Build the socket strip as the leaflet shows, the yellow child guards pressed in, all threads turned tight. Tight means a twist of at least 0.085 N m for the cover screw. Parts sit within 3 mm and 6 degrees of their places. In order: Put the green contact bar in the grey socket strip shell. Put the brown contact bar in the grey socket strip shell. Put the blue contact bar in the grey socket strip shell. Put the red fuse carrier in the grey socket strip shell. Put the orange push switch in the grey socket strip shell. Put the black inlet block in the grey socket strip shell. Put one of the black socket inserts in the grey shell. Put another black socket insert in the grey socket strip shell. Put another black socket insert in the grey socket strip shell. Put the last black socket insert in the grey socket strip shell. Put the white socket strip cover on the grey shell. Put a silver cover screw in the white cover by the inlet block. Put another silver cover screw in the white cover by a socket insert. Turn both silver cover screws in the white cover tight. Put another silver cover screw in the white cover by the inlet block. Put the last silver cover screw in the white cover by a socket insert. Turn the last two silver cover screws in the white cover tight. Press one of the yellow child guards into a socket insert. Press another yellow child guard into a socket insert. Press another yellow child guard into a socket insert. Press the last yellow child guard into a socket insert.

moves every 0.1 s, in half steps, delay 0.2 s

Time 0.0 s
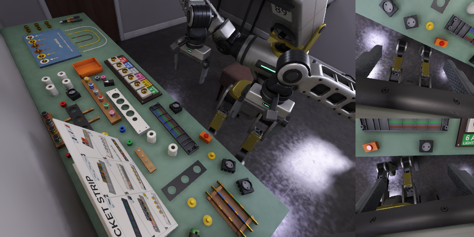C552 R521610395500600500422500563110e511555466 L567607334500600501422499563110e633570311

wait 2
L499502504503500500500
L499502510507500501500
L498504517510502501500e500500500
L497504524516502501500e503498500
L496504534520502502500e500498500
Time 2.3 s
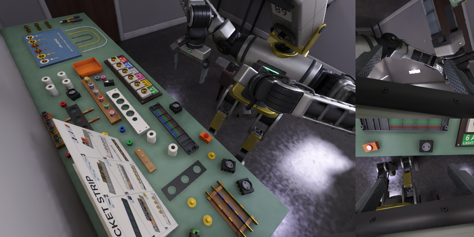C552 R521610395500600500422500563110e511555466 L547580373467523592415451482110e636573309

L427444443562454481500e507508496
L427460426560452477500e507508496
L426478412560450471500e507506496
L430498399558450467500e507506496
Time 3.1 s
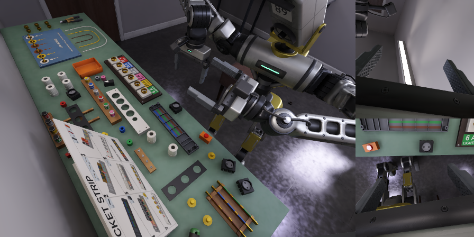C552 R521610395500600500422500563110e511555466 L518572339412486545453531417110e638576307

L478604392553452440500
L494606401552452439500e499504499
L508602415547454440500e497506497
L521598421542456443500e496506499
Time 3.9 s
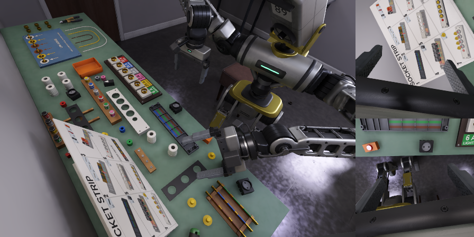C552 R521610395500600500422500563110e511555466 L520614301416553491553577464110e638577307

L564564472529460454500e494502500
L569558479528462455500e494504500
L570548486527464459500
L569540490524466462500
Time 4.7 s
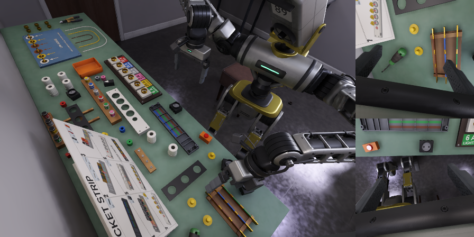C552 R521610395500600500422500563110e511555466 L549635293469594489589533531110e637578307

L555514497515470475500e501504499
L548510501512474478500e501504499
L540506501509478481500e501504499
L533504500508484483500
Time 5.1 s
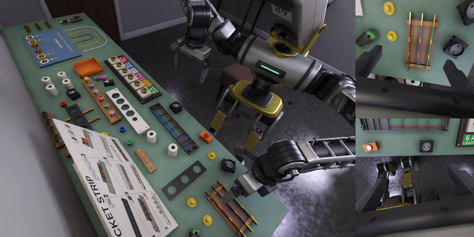C552 R521610395500600500422500563110e511555466 L561638293489599496584512553110e638579306

L526504502507488487500
L517502502504490493500
L511500500501494496500
hold
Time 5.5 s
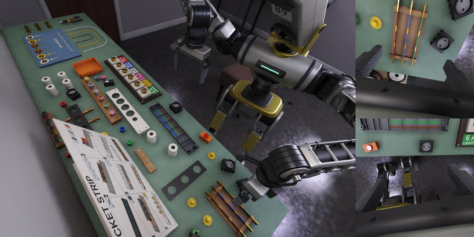C552 R521610395500600500422500563110e511555466 L567639293499600500578501562110e638580306

hold
hold
L500518500501500499460
L499538501501500499460
L499558501500502500460
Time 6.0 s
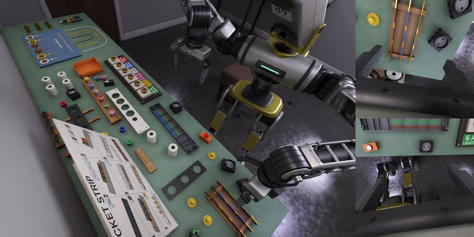C552 R521610395500600500422500563110e511555466 L567639293500600500578500563105e638580306

L500568500500502500460
L501574499500500500460
L500570500500500500480e494526497
L499554501
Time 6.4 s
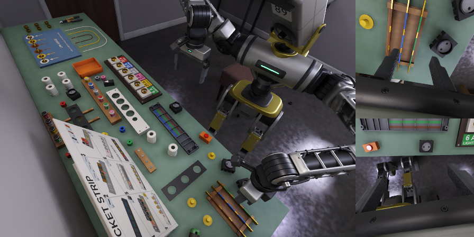C552 R521610395500600500422500563110e511555466 L568652293501600500578499562030e637587305

L499536501
L501518499
L501506499
hold
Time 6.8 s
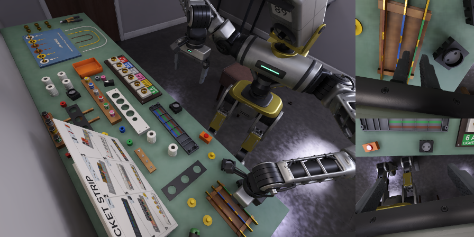C552 R521610395500600500422500563110e511555466 L567663293501600500578499562020e636590304

hold
L503512497
L506522497
L506528497
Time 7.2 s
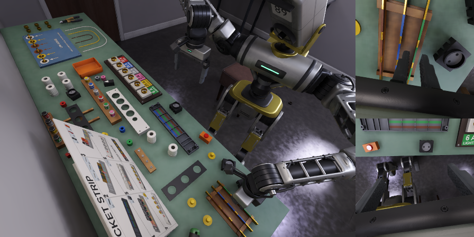C552 R521610395500600500422500563110e511555466 L568664293501600500578499562020e636591304

L504524498
L501514499
L500504500
hold
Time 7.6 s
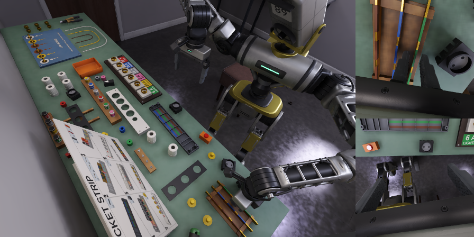C552 R521610395500600500422500563110e511555466 L569669292501600500578499563020e636593304

L499500501500500500480
hold
L500500500
hold
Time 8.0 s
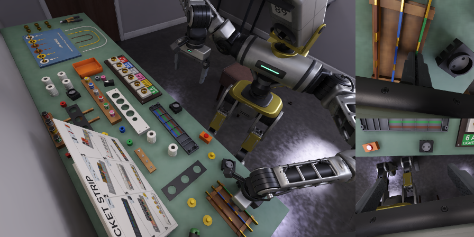C552 R521610395500600500422500563110e511555466 L568669292501600500578499563002e636593304

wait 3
R504500498499502499500
R508500497494506495500
R512498492491508489500e503500511
R518496489488512486500e506498514
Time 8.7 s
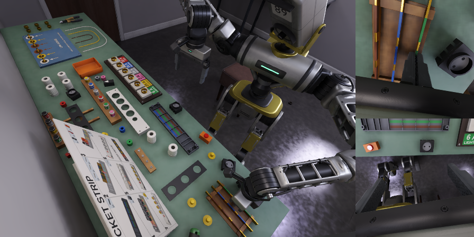C552 R522610394502600498424503565110e511556467 L568669292501600500578499563002e636593304

R525494485487518482500e508498518
R530490482481522477500e506504522
R533484476478526471500e508506527
R537478472476530467500e510508531
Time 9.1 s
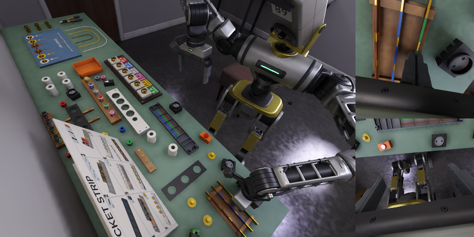C552 R527609391514598486434520572110e513555471 L568669292501600500578499563002e636593304

R537470466472534463500e511510532
R535458462469538457500e510512536
R530446459469542452500e510514536
R524434457468546446500e511518538
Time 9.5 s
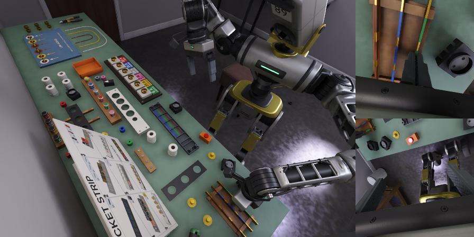C552 R534602384533586461463550578110e515557478 L568669292501600500578499563002e636593304

R514422456467550439500e510524539
R501410457465552432500e510528539
R483402462466554425500e508530538
R463398469466554419500e507534537
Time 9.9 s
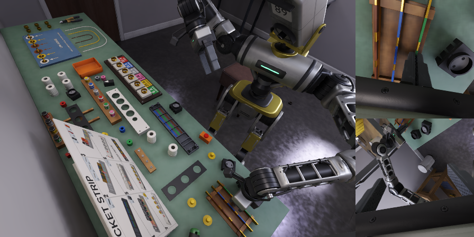C552 R537586375545553428519573566110e517562486 L568669292501600500578499563002e636593304

R445398479467556415500e506538535
R427406490470554409500e504542534
R409418500471554402500e501544528
R394442511474552396500e499546524
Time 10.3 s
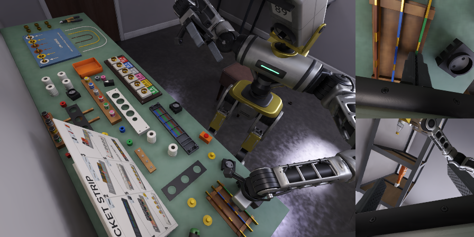C552 R526564370529508405581550529110e519569494 L568669292501600500578499563002e636593304

R386468520478548392500
R385500524482544390500
R392522525483538389500
R405540520485528390500e479558494
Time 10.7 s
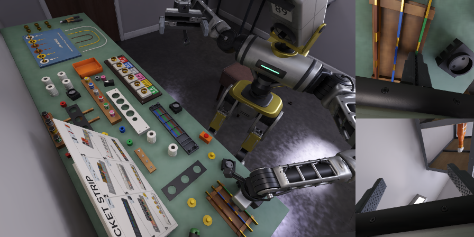C552 R503557374488484402597475492110e518580498 L568669292501600500578499563002e636593304

R424558508486520392500e471560487
R446576496490516393500e468554479
R470588486496514395500e466544471
R495596476504510402500e465536464
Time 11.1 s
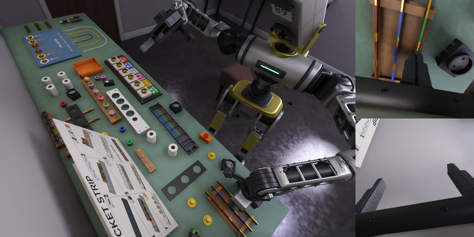C552 R486569376463497407545412485110e513591496 L568669292501600500578499563002e636593304

R517598472511508406500
R537598472518506413500e466524455
R553596475524504421500
R566592482531504428500
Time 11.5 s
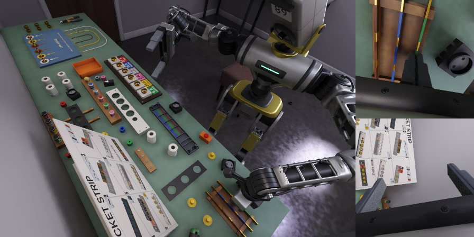C552 R489590370466530411476405478110e505598487 L568669292501600500578499563002e636593304

R573584492537506436500
R575574504542506446500
R573566516542506455500e478486453
R567558527545508463500
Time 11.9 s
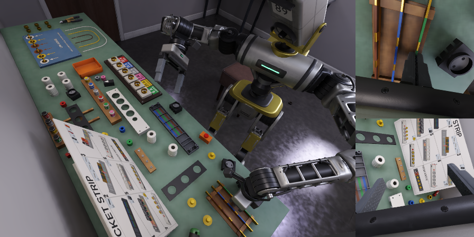C552 R504608368485564424435436459110e498604474 L568669292501600500578499563002e636593304

R561550537547510470500
R555542540547510476500
R545532545545510481500
R537524548542510487500e510388507 Le501500499
